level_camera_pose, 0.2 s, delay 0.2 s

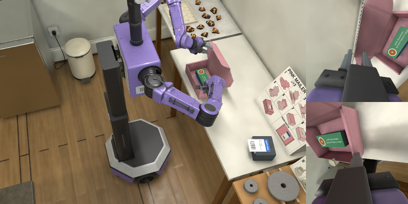R 319 1538 1169, -12 90 41, 25 43 -87, 0. L 326 1344 1344, 80 55 24, -53 84 -15, 33. Base. Camera 1626, 0 82 58, 100 1 0
R580884542488590541525543413000 L582836586580555524447584485033 B500500500

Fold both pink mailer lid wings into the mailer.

R585866534486590540548542423011 L573834613553585498419550470041
